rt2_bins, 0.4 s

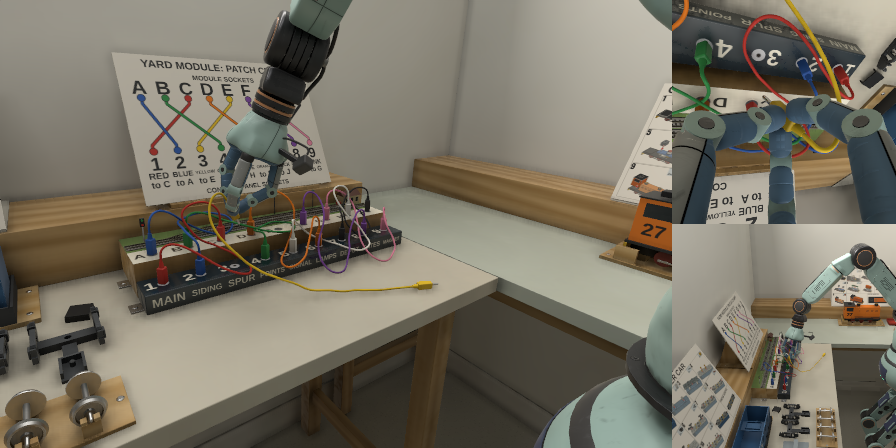R 535 124 144, 23 30 -93, 16 93 34, 5, tips 0 -7 143, 11 4 145, -12 4 144. Base. Camera -39 349 326, 76 -56 -33, -58 -81 4

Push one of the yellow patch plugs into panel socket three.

0 129 127 128 168 130 88 255 128 128 128 128 128 128 128 128 128 128 128 128
